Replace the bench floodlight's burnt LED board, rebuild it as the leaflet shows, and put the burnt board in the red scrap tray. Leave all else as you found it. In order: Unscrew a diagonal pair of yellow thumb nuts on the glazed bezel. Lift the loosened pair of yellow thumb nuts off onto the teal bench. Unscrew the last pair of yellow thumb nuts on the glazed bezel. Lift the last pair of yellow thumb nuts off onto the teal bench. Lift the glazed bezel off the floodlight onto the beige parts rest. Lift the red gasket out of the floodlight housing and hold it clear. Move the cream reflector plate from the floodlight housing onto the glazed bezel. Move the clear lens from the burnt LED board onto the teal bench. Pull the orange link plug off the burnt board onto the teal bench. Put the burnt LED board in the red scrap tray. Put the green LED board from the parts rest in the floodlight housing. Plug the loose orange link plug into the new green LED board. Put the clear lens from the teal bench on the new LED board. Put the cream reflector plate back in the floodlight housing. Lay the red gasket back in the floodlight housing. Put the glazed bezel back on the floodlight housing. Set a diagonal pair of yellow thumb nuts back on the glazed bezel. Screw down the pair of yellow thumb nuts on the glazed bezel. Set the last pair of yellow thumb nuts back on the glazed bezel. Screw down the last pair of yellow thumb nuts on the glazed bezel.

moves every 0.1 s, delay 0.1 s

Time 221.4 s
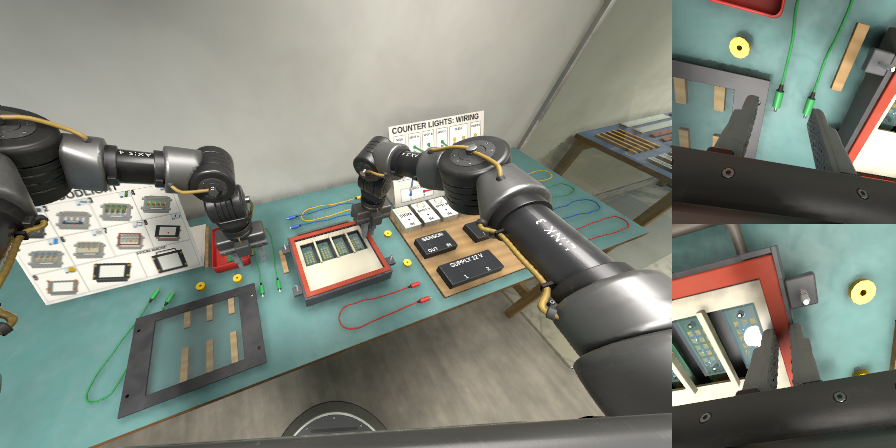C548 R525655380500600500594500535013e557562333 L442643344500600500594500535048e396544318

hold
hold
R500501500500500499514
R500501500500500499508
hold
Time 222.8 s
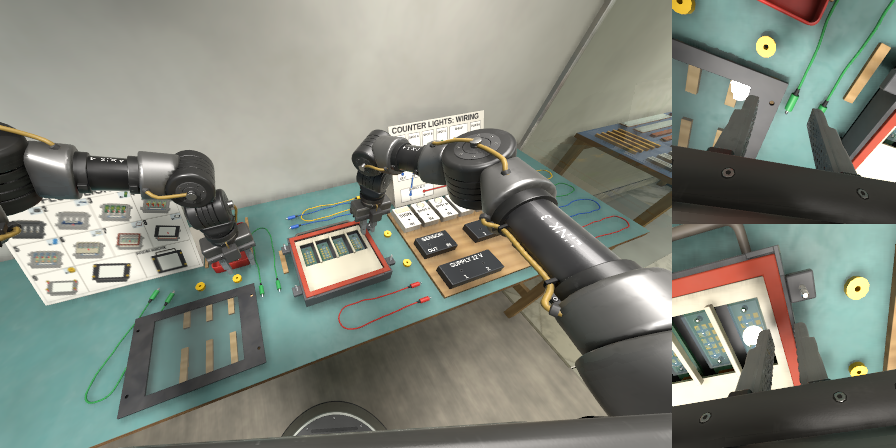C548 R524649380501600500594499535021e557557333 L433643339502600501585498553048e385545312

R465488469499531502500e499488500 L465500482499476497500
R461495466498535502500e493493501 L465501482499476497500
R459499464498536503500e491500499 L464501481499476498500e467502468
R458501463498536503500e489502499 L464500481499476498500e470501468
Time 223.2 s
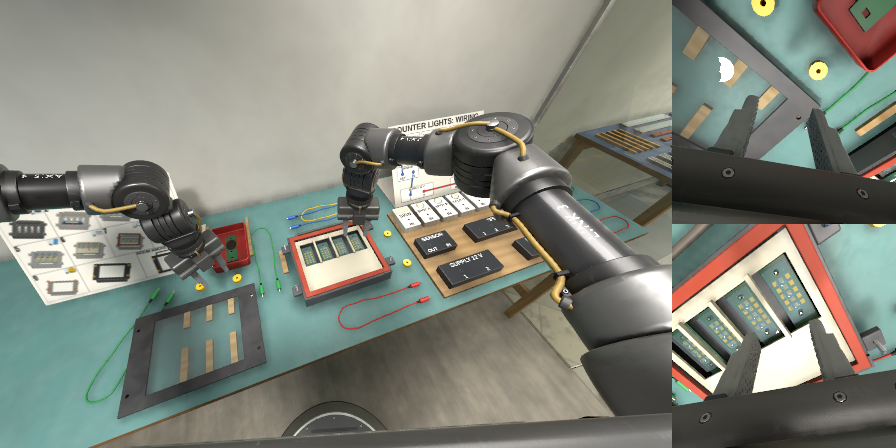C548 R509642366497600499599503488048e557552334 L416642331506600501557496582048e366546297

R459500464497536503500e485503499 L466499482499476497500e471501466
R460501464496536503500e481504499 L466501481498476497500
R459500464496536503500e479503498 L465500482498477497500
R460501464496536502500e478507496 L464500482498477497500
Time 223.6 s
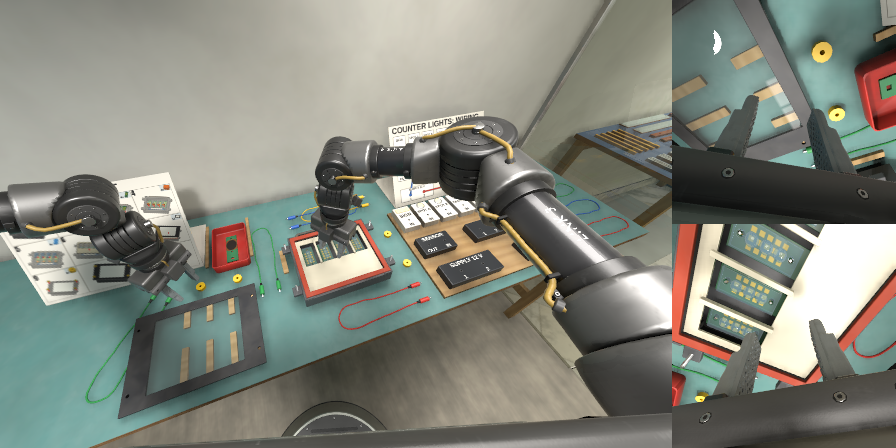C548 R491643350492600498579505439048e549554333 L401643323510600502524496597048e353548281

R460500465496536502500e476506495 L466500482498477498500
R461500466496535503500e476506495 L469501484497479498500
R466500470496531502500 L474500486498483498500
R474500477496523502500 L481499490498487499500
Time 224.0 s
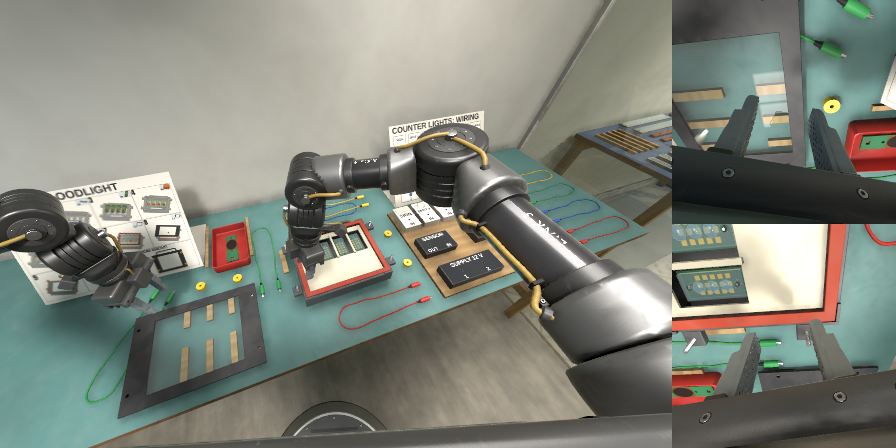C548 R474643335488599498537503407048e539557331 L387643315513599502491499600048e346550266

R484501485497514501500 L488500494499491499500
R494500494499506501500
hold
R501500501500500500500
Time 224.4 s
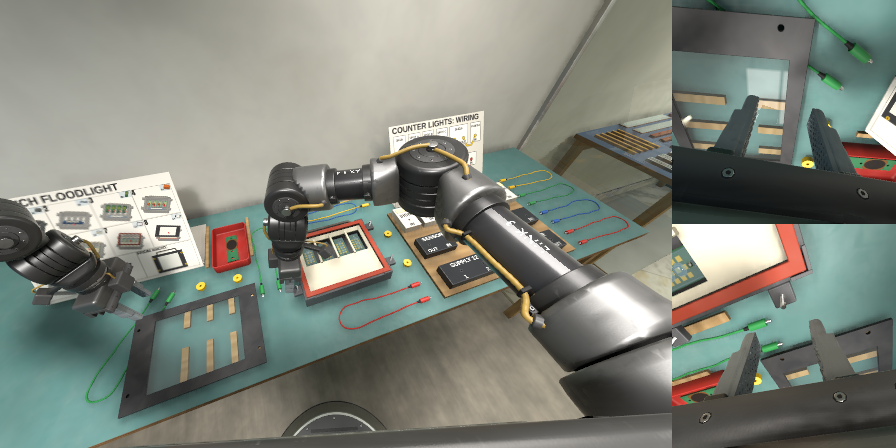C548 R468643330486599497520500402048e537559330 L383643313514599503480500598048e345551263

hold
hold
B498500505
B493500520
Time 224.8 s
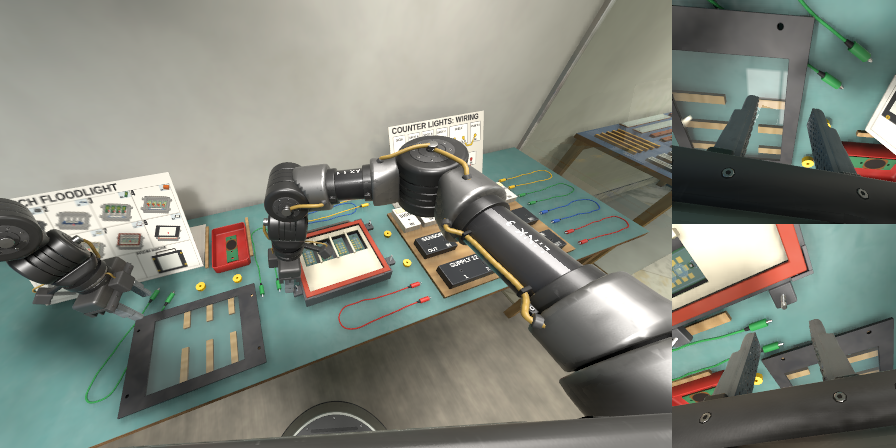C548 R468644330486599497520500402048e536559329 L383643313514599503480500598048e345551262

L500499498 B486500537
R498498496 B482499549
L498499495 B483499549
B487499537
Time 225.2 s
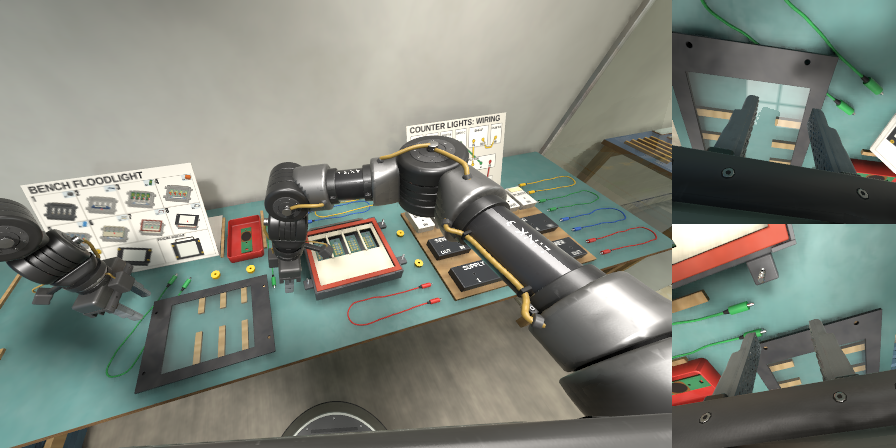C548 R468644330486599497520500402048e536559329 L382643312514599503480500598048e344550262

R502501503
R505502506 L504500506
L504500506
hold
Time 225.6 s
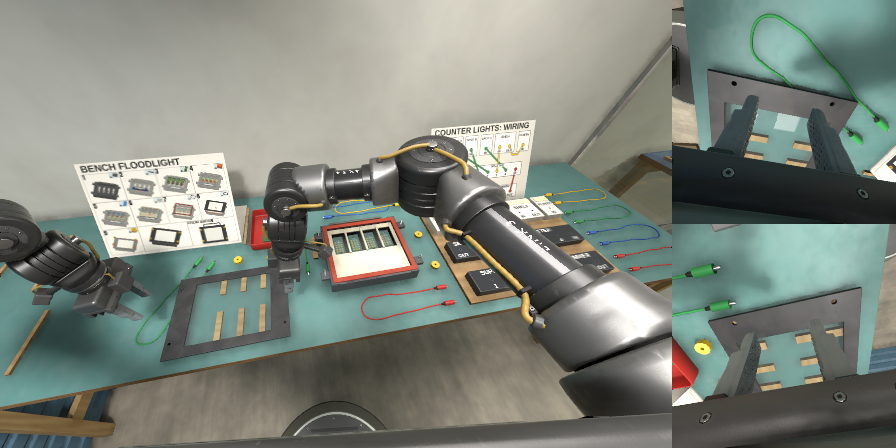C548 R468643330486599497520500402048e536559329 L383643313514599503480500598048e345551263

hold
L498499496500500500500
hold
R501501501
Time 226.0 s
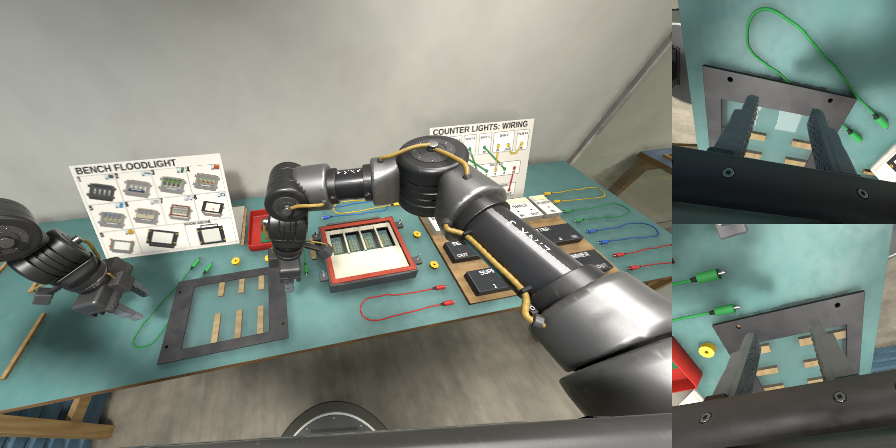C548 R468643330486599497520500402048e537559330 L383643313514599503480500598048e345551263

hold
hold
R499510499 L499511499
R498522499 L499523499
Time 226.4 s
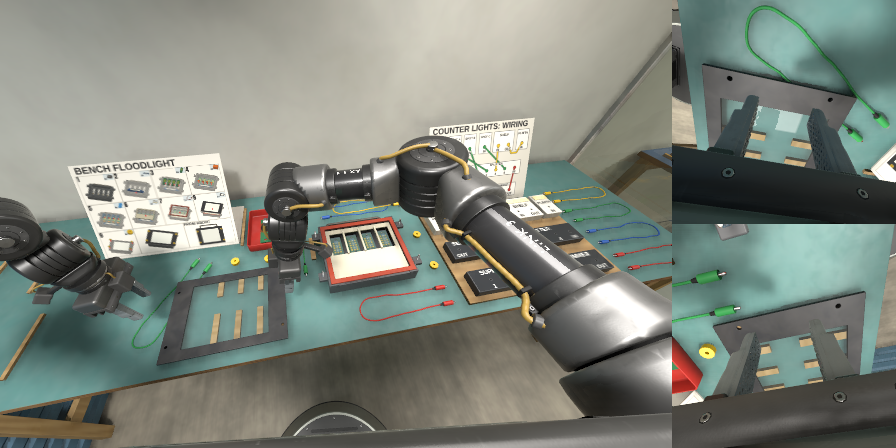C548 R468644330486599497520500402048e536560329 L383644313514599503481500598048e345551263

R499532500 L500531500
R499535502 L501534501500499500500
R499532501 L501532501
R498527500 L501528500
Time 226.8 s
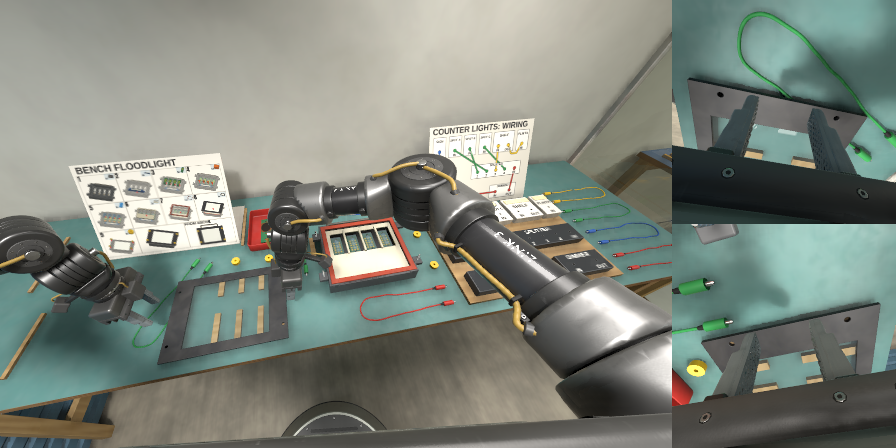C548 R468656330486599497520500402048e535567328 L383656313514599502480500598048e346555266

R499522499 L500522499
R499517499 L501517499
R500512500500499500500 L501511500
R500507500 L502507501
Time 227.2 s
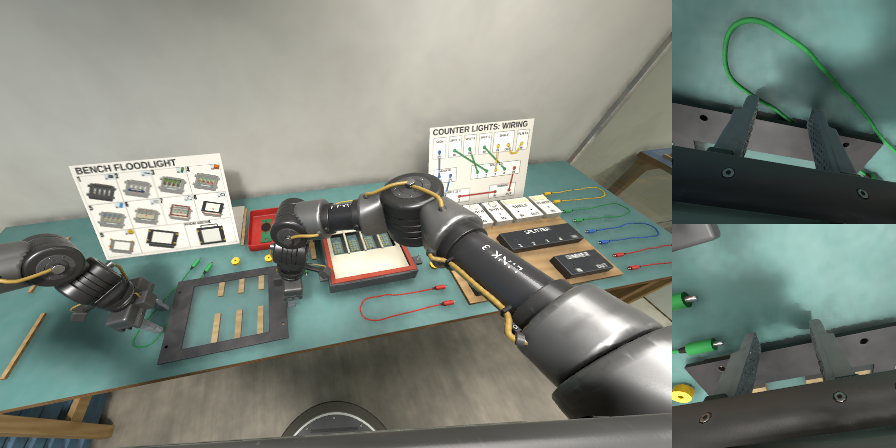C548 R467667330486599497520500402048e532575326 L383667313514599503480500598048e348561270

R497503499 L504503501
R494500499 L506501501e502498505
R493500499 L508501501
R494500499 L508501502
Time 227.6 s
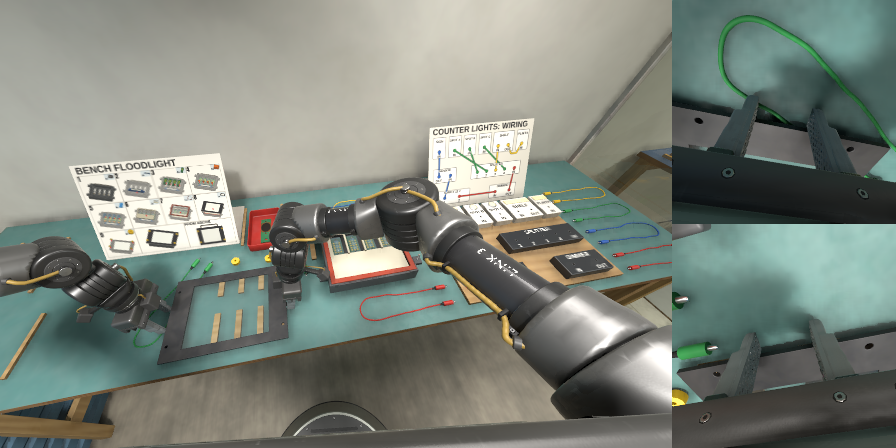C548 R465668330487599497521500402048e530576325 L384668313513599502480500598048e349560272

R494500499 L508501502
hold
hold
R493497498 L508498502
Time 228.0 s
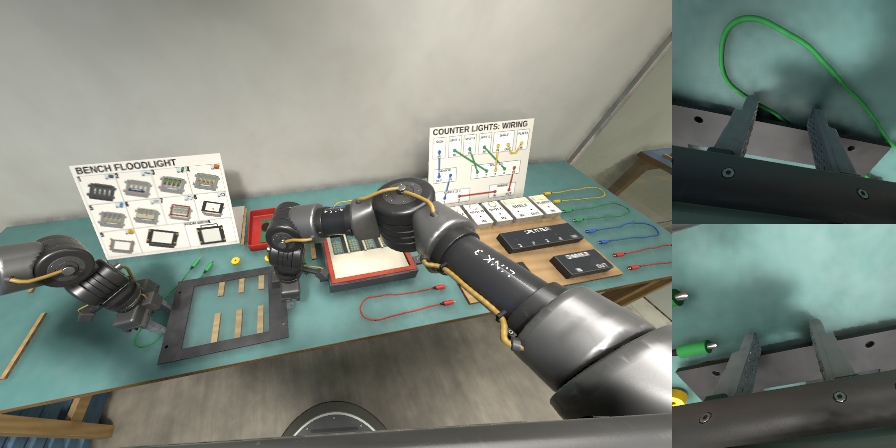C548 R466668330488599497521500402048e529575325 L384667313512599502479500598048e349560272

R493492498 L508494502
R493482498 L507483502
R493471497e503481505 L507471502
R495463497e505475507 L509463502
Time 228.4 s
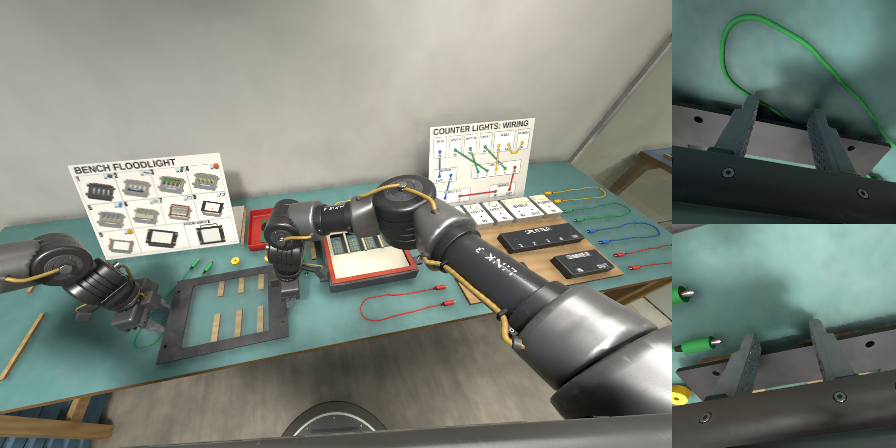C548 R466663330489599497521499402048e530571325 L385663313512599502479500598048e348557269

R498460499 L513460503
R507465503 L521465508
R517472509 L531472514
R524483513 L539483517e513491526
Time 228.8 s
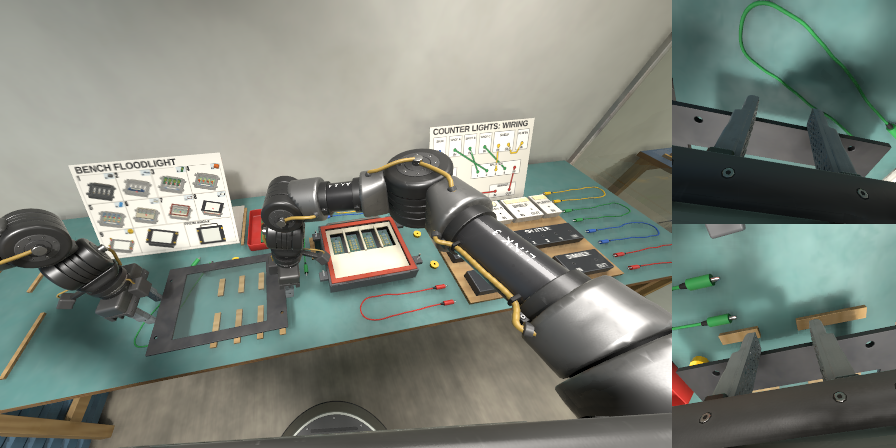C548 R469650332489599498521500402048e534563329 L387650315512599502479500598048e348553270

R529491515 L543491519e517493532
R530496514 L544495519
R530498514 L544497519
R529497514 L543497519
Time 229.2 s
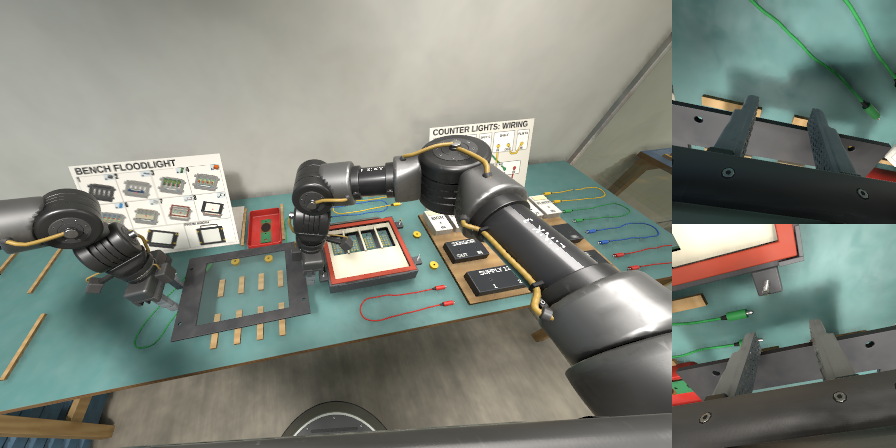C548 R484647339489599497521500402048e551560332 L403647322511599502479501598048e356551285

R529497514 L544497519
R530498514 L544497519
R531498515 L545497519e526500529
R530497515e532496499 L545496519e527498529
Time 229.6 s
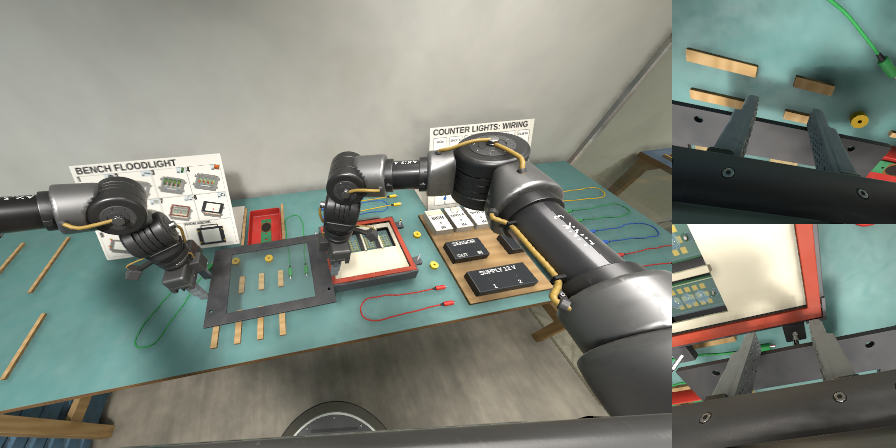C548 R500647346489599497521500402048e566559334 L419647329511599502479501598048e367552299

R530497514e529495499 L544496518e528500526
R529497515e529495497 L544497518e529500526
R529498514 L543497518
R530497515 L544496519
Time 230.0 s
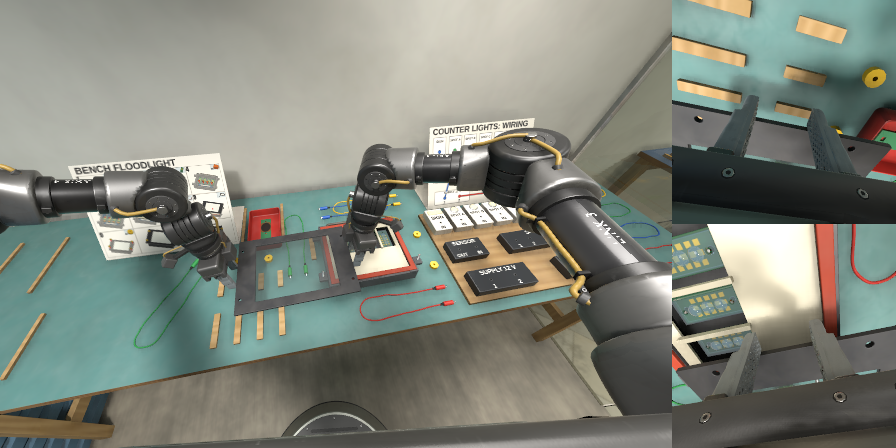C548 R516647354488599497521500402048e578557333 L434647336511599502479501598048e380551310

R530498515 L544497519
R530498516 L545497519
R530497515 L544496518
R529497515 L544496518
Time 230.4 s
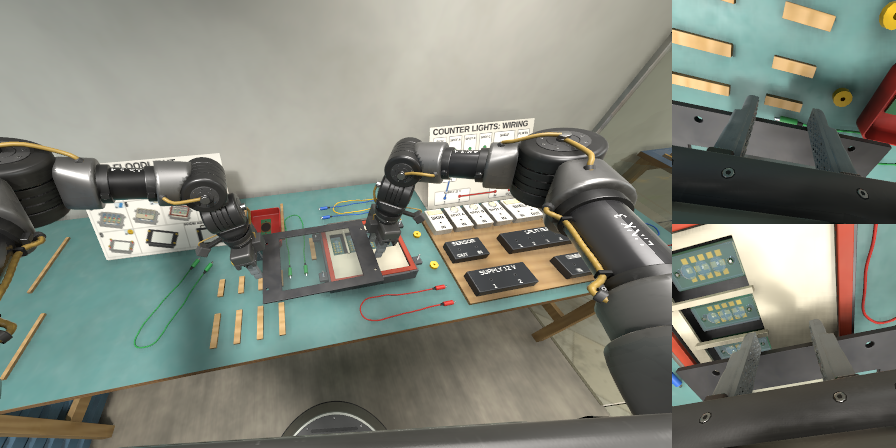C548 R531647361488599497521500402048e588556331 L450647344511599501479501598048e395553318

R529497515 L544496518e536499516
R530497516 L544496518
R529497516 L544496518
R528498515 L543497518
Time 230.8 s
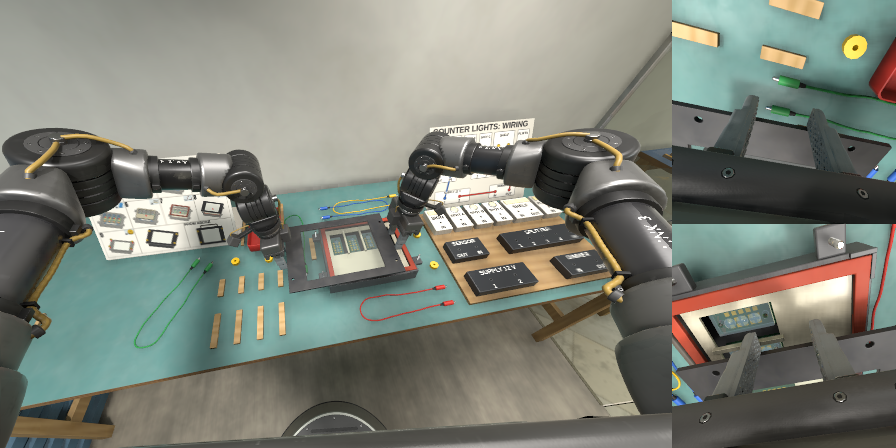C548 R547647368488599497521500402048e595556329 L466647351512599501479501598048e411553324

R526498514 L541496517
R521497511e506495498 L535496514
R514497508 L529496511
R504497504 L519496506
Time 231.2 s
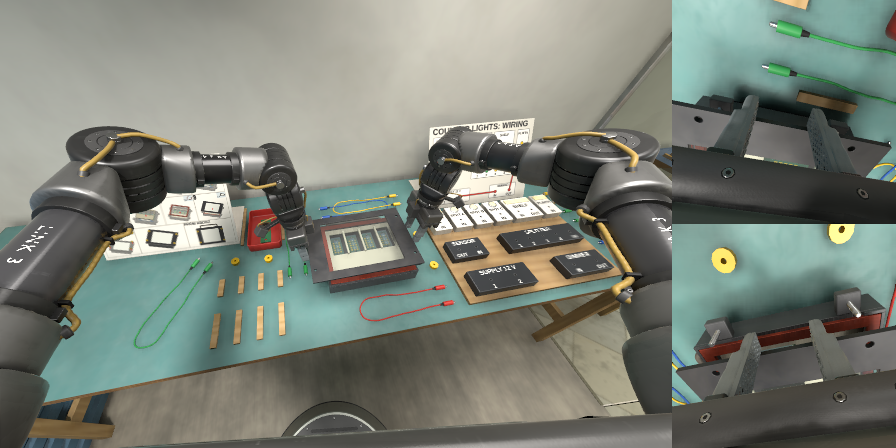C548 R560647374488599497521500402048e598554327 L478647357511599501480501598048e424554326

hold
hold
hold
hold
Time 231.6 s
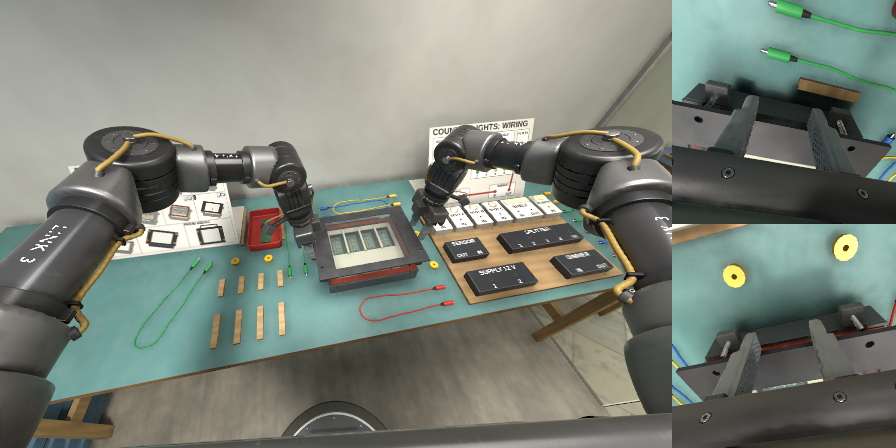C548 R562647375488599497521500402048e598554328 L481647358512599502480501598048e425554326

hold
R494503498 L509502500
R494507497 L509507500
R494507497 L508507500
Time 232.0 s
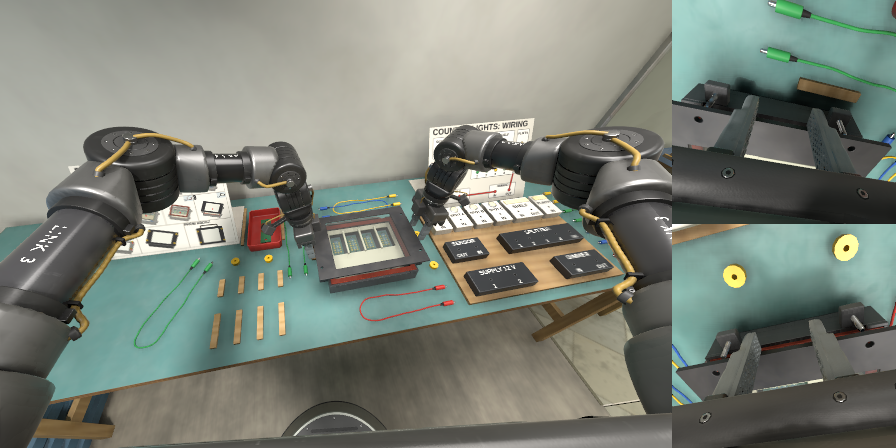C548 R562647375488599497521500402048e598555328 L481647358512599502480501598048e425555326

R493506498 L507504501
R493505498 L507503501
R492504498 L507503500
hold
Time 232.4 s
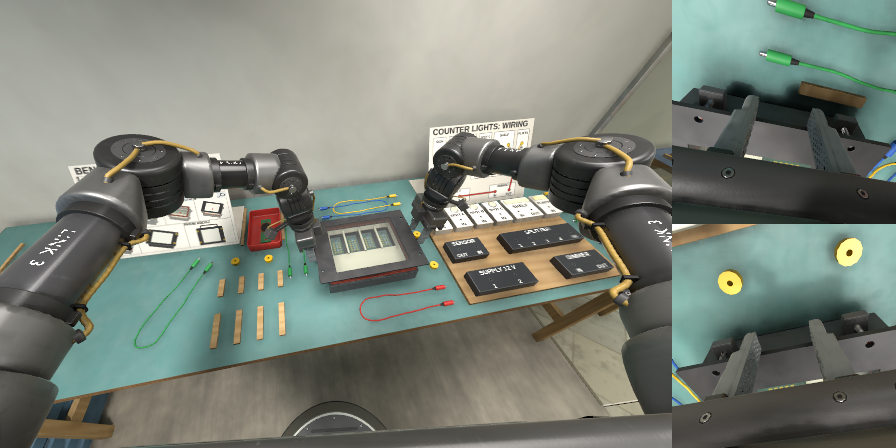C548 R562651375488599497520500402048e598557327 L481652358512599502480501598048e426558326

L507498501
hold
hold
R493502499 L507500501
R493506499 L507504501
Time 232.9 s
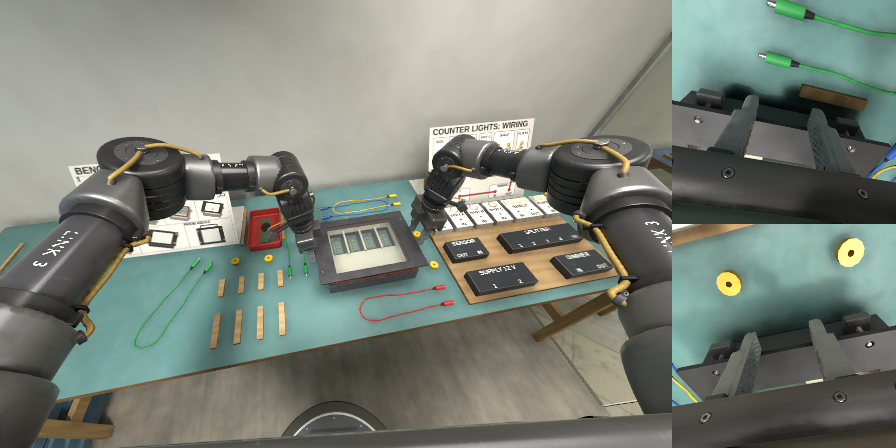C548 R562652375488599497520500402048e598558328 L481652358511599502480501598048e426559326

R493508498 L507507500
R493507498 L507506501
R492503499 L507502501
R492500499
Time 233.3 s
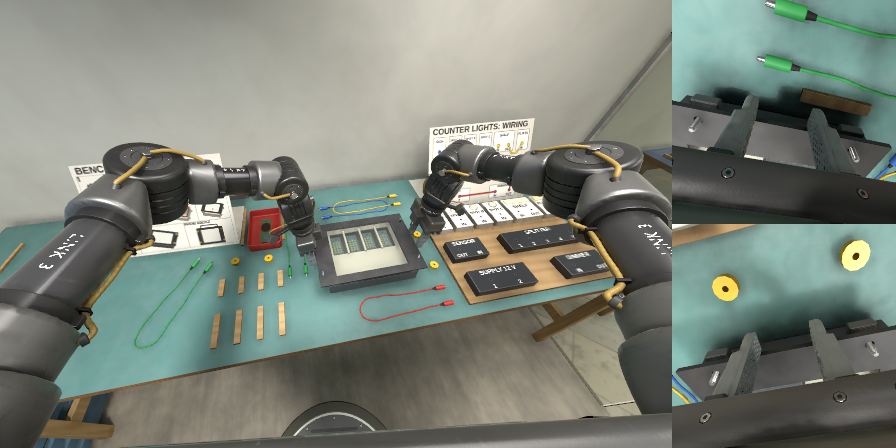C548 R563656375488599497520500402048e597560328 L481655358512599502480501598048e427561326

hold
hold
R495500500 L504501500
R498500500 L501500500
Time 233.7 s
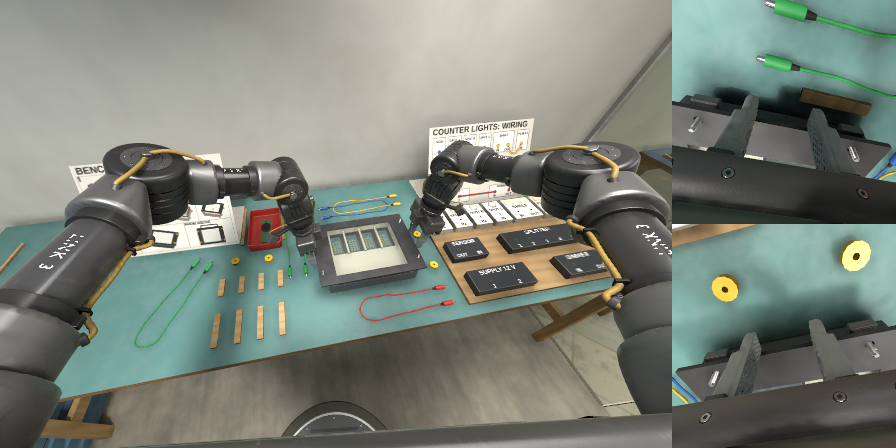C548 R562656375488599497520500402048e597560328 L481655359512599502480500598048e427561326

R501500501 L498500499e494498500
R504499501 L495499498e493496500
R505492501 L495493499
R503486500 L496485500
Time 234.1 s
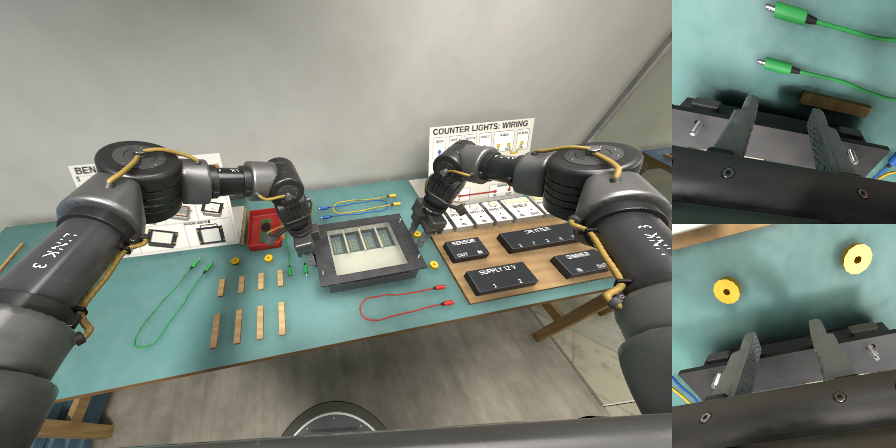C548 R564655375487599497521500402048e598560327 L480655358514599503480500598048e424560326

R502485500 L495477499500502500500
R501486500 L491473499501505500492
R501485502 L477478501502517502500
R502484505501500499492 L461486502503529504500
